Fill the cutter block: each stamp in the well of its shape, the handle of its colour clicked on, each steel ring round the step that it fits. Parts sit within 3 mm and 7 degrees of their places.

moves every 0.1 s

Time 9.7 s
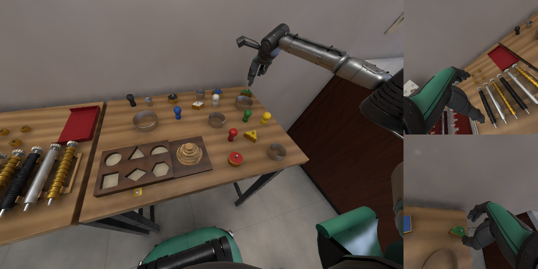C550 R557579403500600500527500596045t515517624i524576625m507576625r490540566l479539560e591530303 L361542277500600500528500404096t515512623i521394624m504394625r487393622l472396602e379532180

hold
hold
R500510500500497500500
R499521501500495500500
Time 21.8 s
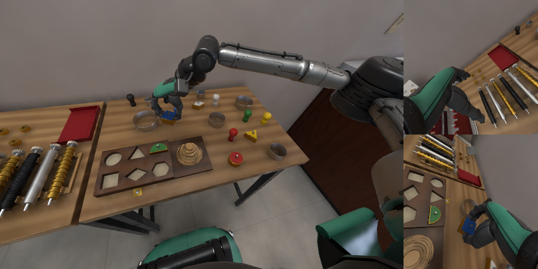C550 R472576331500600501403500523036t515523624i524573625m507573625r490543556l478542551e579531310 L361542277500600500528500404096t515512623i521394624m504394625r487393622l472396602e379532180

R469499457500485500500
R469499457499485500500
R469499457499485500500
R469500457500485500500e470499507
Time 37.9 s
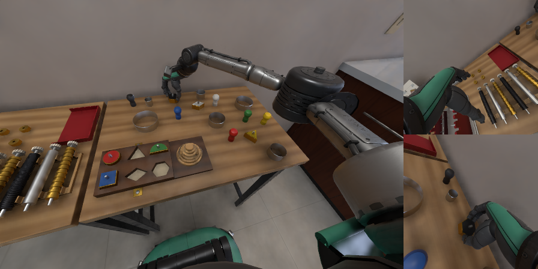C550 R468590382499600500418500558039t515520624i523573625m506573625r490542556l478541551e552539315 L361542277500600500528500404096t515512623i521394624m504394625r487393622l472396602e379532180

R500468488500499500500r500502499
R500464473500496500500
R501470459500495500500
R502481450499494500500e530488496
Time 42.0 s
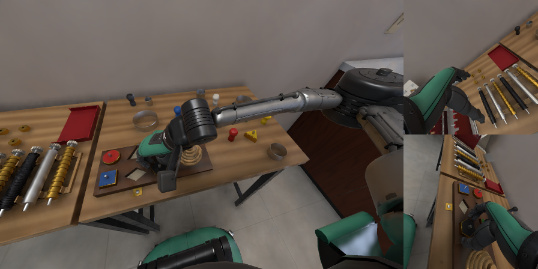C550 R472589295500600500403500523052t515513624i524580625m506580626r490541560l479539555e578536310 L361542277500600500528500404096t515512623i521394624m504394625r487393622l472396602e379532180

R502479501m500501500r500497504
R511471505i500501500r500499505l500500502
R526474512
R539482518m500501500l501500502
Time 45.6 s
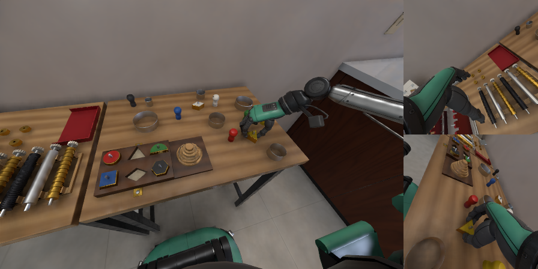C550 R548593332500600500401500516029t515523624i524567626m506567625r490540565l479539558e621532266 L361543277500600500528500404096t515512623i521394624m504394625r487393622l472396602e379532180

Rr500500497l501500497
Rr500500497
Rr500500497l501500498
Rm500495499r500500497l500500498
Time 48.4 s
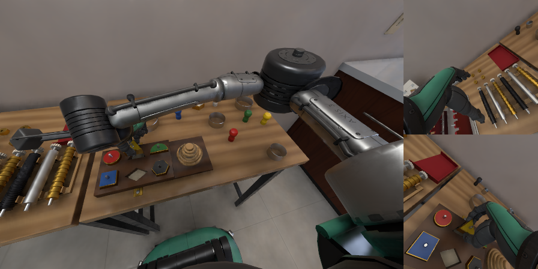C550 R450584307501600500472500596028t515524624i524567626m506567626r490543556l478542551e538531314 L361542277500600500528500404096t515512623i521394624m504394625r487393622l472396602e379532180

hold
R500499500500500501500
hold
hold
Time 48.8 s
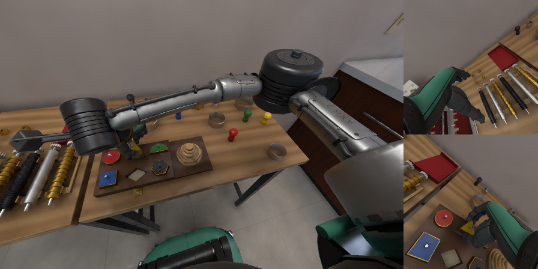C550 R450584307500600500472499596028t515524624i524567626m506567626r490543556l478542551e537532314 L361542277500600500528500404096t515512623i521394624m504394625r487393622l472396602e379532180

R501504500
R501509500499499500500
R500509500
R500507500
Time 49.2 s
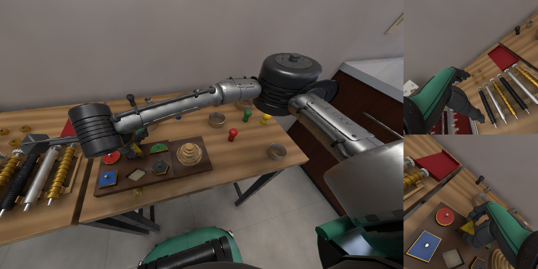C550 R450588308500600500471500596028t515524624i524567626m506567626r490543556l478542551e538533314 L361542277500600500528500404096t515512623i521394624m504394625r487393622l472396602e379532180

R500506499
R500506499
R500504500
hold
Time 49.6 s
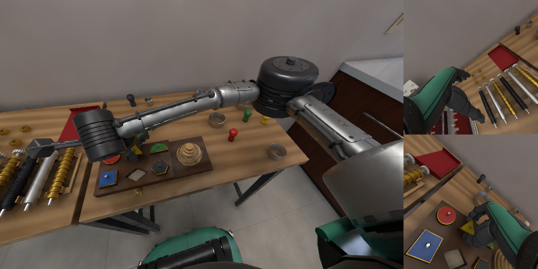C550 R450590307500600500472500596028t515524624i524567625m506566626r490543556l478542551e537535314 L361542277500600500528500404096t515512623i521394624m504394625r487393622l472396602e379532180

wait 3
R501499500t500507499i499496499m500497499
Rt500501500i500500501m500499500
R500499500t500499500i500501500m500501500
Rt500499500i500502500m500502500
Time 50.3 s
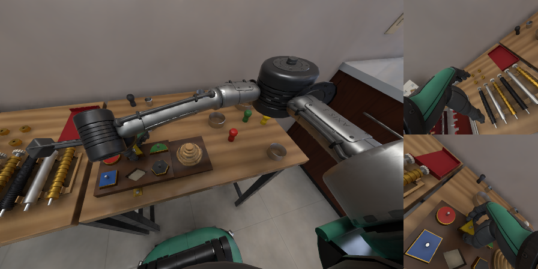C550 R450590307500600500472500596031t514522624i524568626m505568626r490543556l478542551e538535314 L361542277500600500528500404096t515512623i521394624m504394625r487393622l472396602e379532180

Rt500498500i500502500m500502500
Rt500498500i500503500m500503500
Rt500493500i499509499m500510499r500498504l501498502
Rm501509499r500499503l501497503
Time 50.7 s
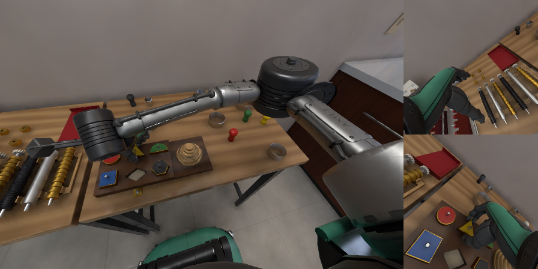C550 R450590307500600500472500596043t514518624i524575625m505575625r490542558l478540552e537535314 L361542277500600500528500404096t515512623i521394624m504394625r487393622l472396602e379532180

Rt501497500i500505500m501506500r500498507l500498505
Rm501501500r500500504
R501490501r500500504l501500502
R503475503500499500500i500499500m500499500r500500502l501500502
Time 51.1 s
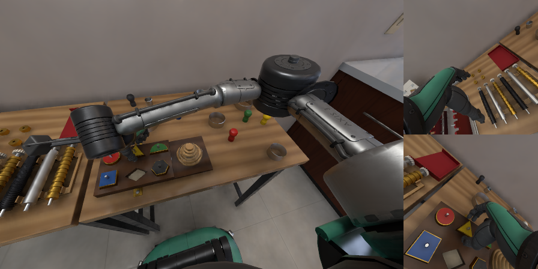C550 R450587308500600500471500596047t515516624i524578626m507578625r490541563l479539557e538534314 L361542277500600500528500404096t515512623i521394624m504394625r487393622l472396602e379532180

R511471514500496500500r500500502
R522478529500493500500r500500502l500500502e537487504
R530487539500490500500e548491502
R532494543500489500500r500499501l500500502e551498499
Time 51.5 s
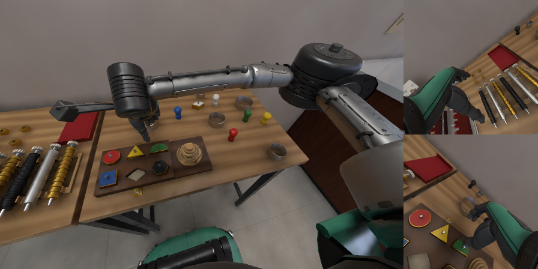C550 R460578321500600500460500592046t515516624i524577626m506577625r490541565l478539559e552529315 L361542277500600500528500404096t515512623i521394624m504394625r487393622l472396602e379532180

R532498544500489500500e548502496
R532500543500489500500r500499501e545503493
R532499543500489500500e540502491
R533499543501489500500e537502489
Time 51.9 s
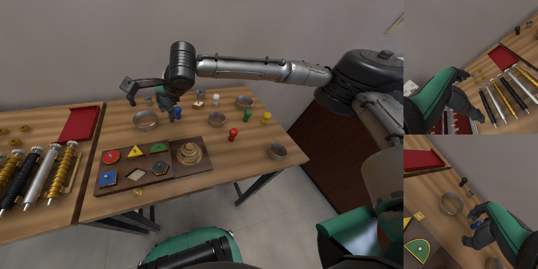C550 R474578340500600500445500584046t515516624i524577626m506577625r490540566l478539560e571530313 L361542277500600500528500404096t515512623i521394624m504394625r487393622l472396602e379532180

R533500543501489500500e529503490
R532500543500489500500e525503490
R532500543500489500500e519503492
R532499543501489501500e515503493
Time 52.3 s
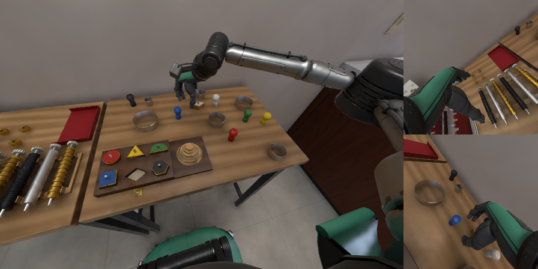C550 R487578359500600500432500573046t515516624i524577626m506577625r490540566l478539560e582531309 L361542277500600500528500404096t515512623i521394624m504394625r487393622l472396602e379532180

R530500539501490500500
R525499533501491500500
R516500521500494500500
R507500509
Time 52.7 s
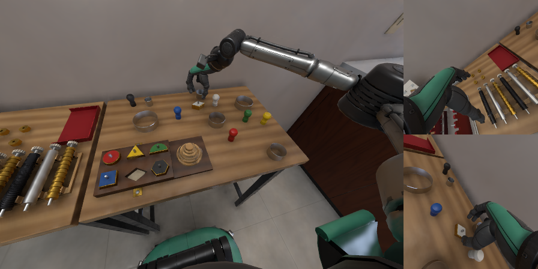C550 R496578371499600499424500566046t515516624i524577626m506577625r490540566l478539560e584533308 L361542277500600500528500404096t515512623i521394624m504394625r487393622l472396602e379532180

hold
hold
R500501499
R499510499
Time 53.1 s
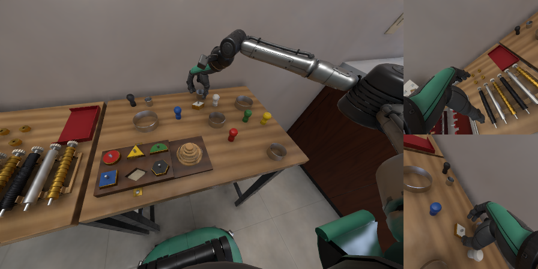C550 R496579371500600500424500566046t515516624i524577626m506577625r490540566l478539560e584533308 L361542277500600500528500404096t515512623i521394624m504394625r487393622l472396602e379532180

R499521499
R500528499501500499500
R500529500t500503500i500497500m500497500
R500522499500500500500t500508500i500491500m500491500
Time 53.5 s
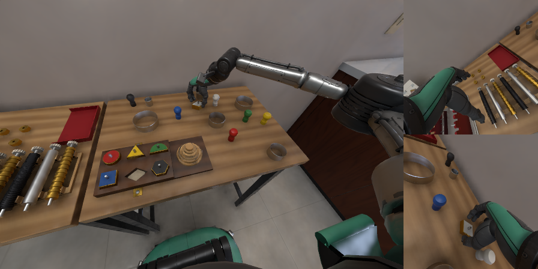C550 R496591371501600500424500565043t515518624i524575626m506575625r490540566l478539560e584537308 L361542277500600500528500404096t515512623i521394624m504394625r487393622l472396602e379532180

R500513500t500512500i500488500m500488500e500501500
R500505500t500503500i500498500m500499500l501500499
Rt500507499i499497499m500497499r500500498l501501498
Rt501512497i499495498m500495498r500500497l501500497
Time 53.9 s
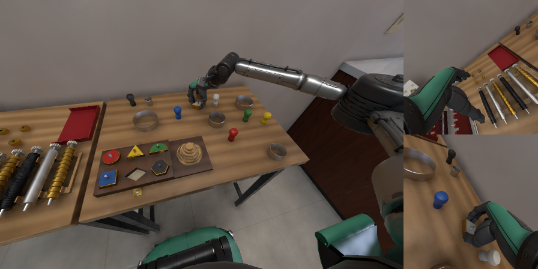C550 R496593371500600500424500566029t515525624i523569625m506569625r490540565l479539559e584537308 L361542277500600500528500404096t515512623i521394624m504394625r487393622l472396602e379532180

Rt501514497i499493498m500493498r500500497l501500497
Rt501513497i499492499m499493498r500500497
Rr500500497l501500497
R500498500r500500497
R500488499i500493498m500494498r500500497l500500498
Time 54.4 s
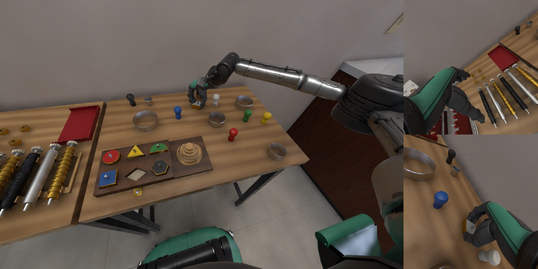C550 R496592371500600500424500566027t515526624i523568626m506568625r490540561l479539555e584537308 L361542277500600500528500404096t515512623i521394624m504394625r487393622l472396602e379532180

R498475496r500501497l500500498
R493466486
R486465473
R480474463t501514497r500501498l500501499
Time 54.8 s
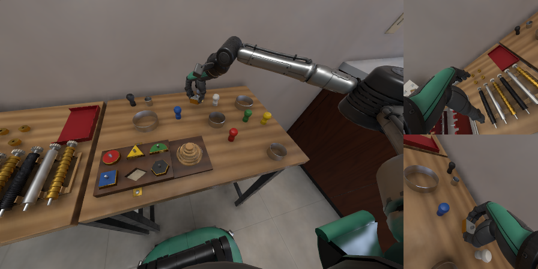C550 R493580365500600501425500566027t515525624i524567625m506568625r490541558l479539553e585533307 L361542277500600500528500404096t515512623i521394624m504394625r487393622l472396602e379532180

R477485457
R476494455e498493501
R476498454499499500500r499501499l500501499
R476499453
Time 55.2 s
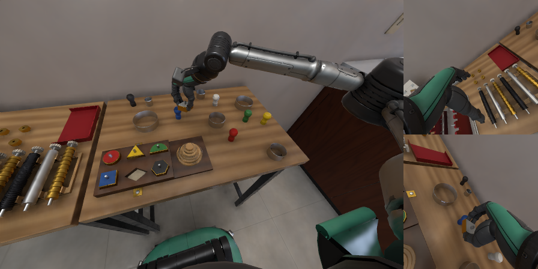C550 R483576346500600501424500565027t515526624i524567625m506568625r490542557l478540552e584530308 L361542277500600500528500404096t515512623i521394624m504394625r487393622l472396602e379532180

R476500453
R475500454
R475500454e482496508
R476499454e477495509
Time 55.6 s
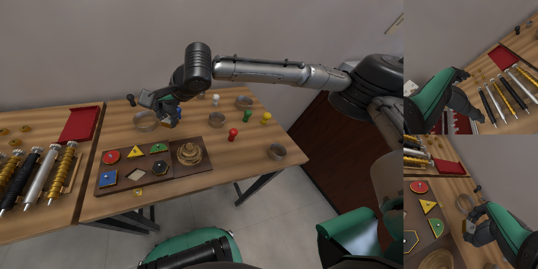C550 R473576325500600500424500565027t515526624i524567625m506568625r490542556l478541551e577530311 L361542277500600500528500404096t515512623i521394624m504394625r487393622l472396602e379532180

R476499454500499500500e474497509
R476501454e470498509
R476501454e465498508
R476505454e461501507
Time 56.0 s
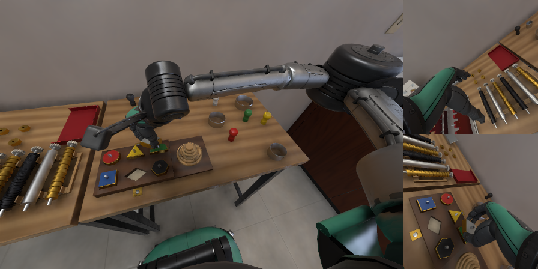C550 R463576305500600501424500565027t515526624i524567625m506568625r490542556l478541551e564528314 L361542277500600500528500404096t515512623i521394624m504394625r487393622l472396602e379532180

R477509456e460502504
R483516466e468506502
R489520478e479509501
R495514490
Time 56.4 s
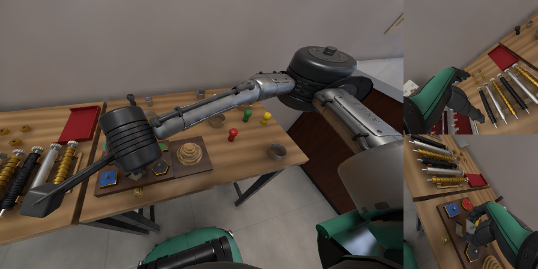C550 R455583290500600500424500565027t515526624i524567625m506568625r490542556l478541551e550531315 L361542277500600500528500404096t515512623i521394624m504394625r487393622l472396602e379532180

R499505498
hold
hold
R500503500
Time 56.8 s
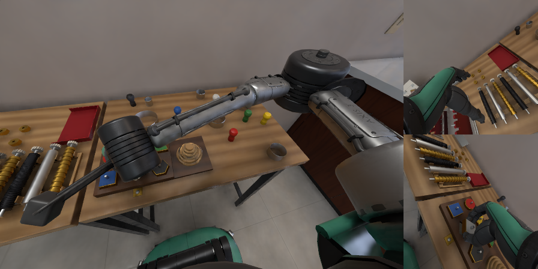C550 R455584289500600500424500565027t515526624i524567625m506568625r490542556l478541551e549532315 L361542277500600500528500404096t515512623i521394624m504394625r487393622l472396602e379532180

R500508501
R500509501
R501507501
R500507500
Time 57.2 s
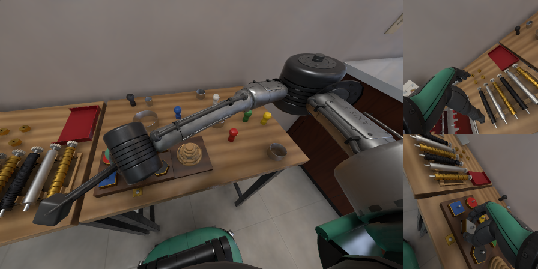C550 R455588290500600500424500565027t515526624i524568625m506568625r490542556l478541551e549533315 L361542277500600500528500404096t515512623i521394624m504394625r487393622l472396602e379532180

R500507500
R501505500500501500500
hold
R500500500
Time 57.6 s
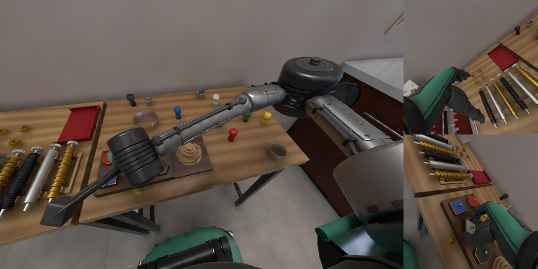C550 R455590290500600500424500565027t515526624i524567625m506568625r490542556l478541551e549535315 L361542277500600500528500404096t515512623i521394624m504394625r487393622l472396602e379532180

hold
hold
hold
R500500501
R500501501
